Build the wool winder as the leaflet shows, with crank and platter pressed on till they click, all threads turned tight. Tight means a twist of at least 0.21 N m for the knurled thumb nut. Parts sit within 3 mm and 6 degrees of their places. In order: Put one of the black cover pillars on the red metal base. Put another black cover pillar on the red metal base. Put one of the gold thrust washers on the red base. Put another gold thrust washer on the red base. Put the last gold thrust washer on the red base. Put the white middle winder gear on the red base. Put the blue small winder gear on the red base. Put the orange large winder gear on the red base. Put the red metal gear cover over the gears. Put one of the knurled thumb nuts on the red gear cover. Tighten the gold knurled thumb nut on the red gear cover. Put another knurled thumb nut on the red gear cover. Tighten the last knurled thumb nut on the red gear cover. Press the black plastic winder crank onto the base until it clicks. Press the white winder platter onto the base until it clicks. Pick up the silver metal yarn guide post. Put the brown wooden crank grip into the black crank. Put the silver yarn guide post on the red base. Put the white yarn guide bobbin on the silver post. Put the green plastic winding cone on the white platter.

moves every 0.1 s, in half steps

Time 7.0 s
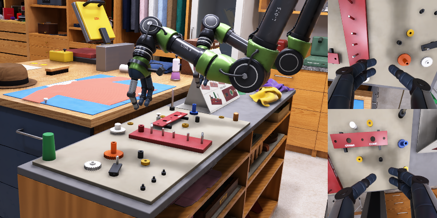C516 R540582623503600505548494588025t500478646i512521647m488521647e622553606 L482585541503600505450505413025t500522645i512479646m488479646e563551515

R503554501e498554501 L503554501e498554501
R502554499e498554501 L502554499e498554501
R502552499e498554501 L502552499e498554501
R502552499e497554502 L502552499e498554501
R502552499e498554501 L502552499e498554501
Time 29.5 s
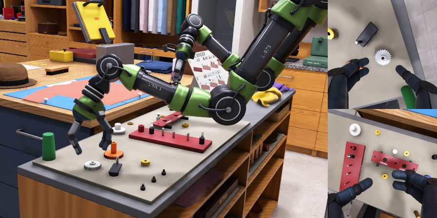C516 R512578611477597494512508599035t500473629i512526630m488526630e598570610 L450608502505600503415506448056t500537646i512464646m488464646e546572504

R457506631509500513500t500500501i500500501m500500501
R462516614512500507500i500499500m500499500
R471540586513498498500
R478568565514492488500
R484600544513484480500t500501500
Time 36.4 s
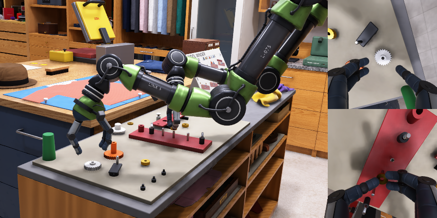C516 R512611560500600499489501599010t500486629i512514630m488514631e594568590 L450608502505600503415506448056t500537646i512464646m488464646e546572504

R505502504488500503500
R505504504486500504500
Rt500504498
R503506501496500501500
R503508501
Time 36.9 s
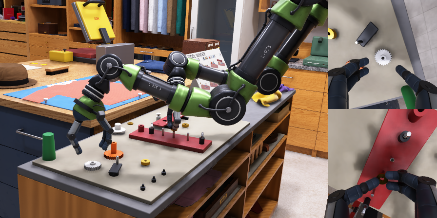C516 R512612560499600492489507599010t500486629i512514631m488514631e596569592 L450608502505600503415506448056t500537646i512464646m488464646e546572504

R503510501
R503510501
R503512501
R503516501
R503520501
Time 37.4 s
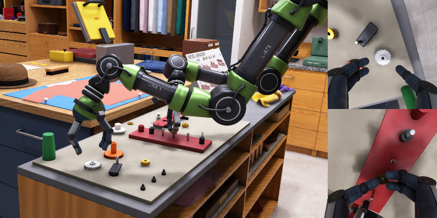C516 R512615560499600492489507599010t500486629i512514631m488514631e596569592 L450608502505600503415506448056t500537646i512464646m488464646e546572504

R503522501
R503520501t500502499i500499500m500499500
R503518501t500499500i500499500m500499500
R503512501t500498500i500502500m500502500
Rt500497500i500503500m500503500
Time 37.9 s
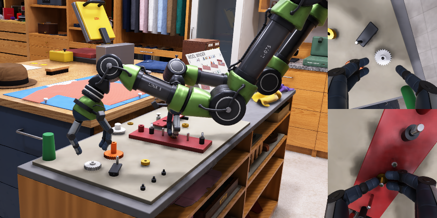C516 R512619560499600492489507599012t500485629i512514631m488514631e596569592 L450608502505600503415506448056t500537646i512464646m488464646e546572504

Rt500496500i500505500m500505500
Rt500495500i500505500m500506500
Ri500504500m500504500
Rt500497501
R501496502t500496501i500504500m500504500
R501476504500504500500t500494501i500505500m500505500
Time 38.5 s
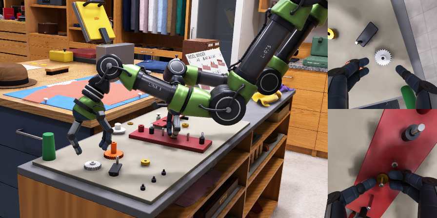C516 R512619560499600492489507599025t500479629i512521631m488521631e596569592 L450608502505600503415506448056t500537646i512464646m488464646e546572504

R496454508500510500500t500495500
R482442524500522500500
R463446546502536499500
R437454575503558498500
R417462596504576499500
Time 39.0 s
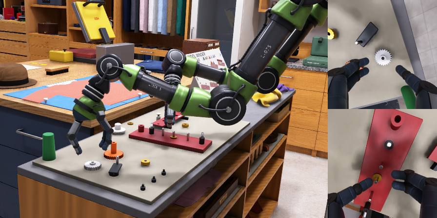C516 R506610566498600494507507600034t500474629i512525631m488525631e594568594 L450608501505600503415506448056t500537646i512464646m488464646e546572504

R404474609504592499500
R400484614504600499500
R399496615503604498500
R399508615503604498500
R399524615503600498500
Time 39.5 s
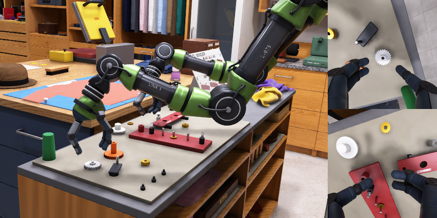C516 R485607589498600498569503572034t500474629i512525631m488525631e585562600 L450608502505600503415506448056t500537646i512464646m488464646e546572504

R404538609503592498500
R424550588503572498500
R450554562503552501500
R475540535503530501500
R493522514
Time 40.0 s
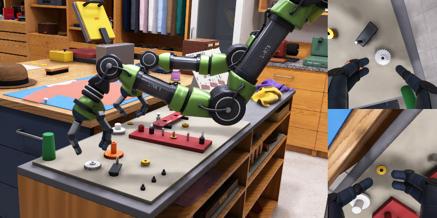C516 R470616606500600499595500531034t500474629i512525631m488525631e573551604 L449608502505600503415506448056t500537646i512464646m488464646e546572504

hold
hold
hold
R503500501
hold
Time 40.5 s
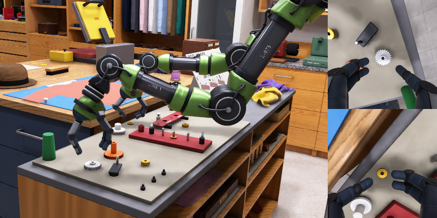C516 R470617606500600500596500529034t500474629i512525631m488525631e573550604 L450608501505600503415506448056t500537646i512464646m488464646e546572504

hold
R503504501
R503510501500502500500
R503516501
R503520501
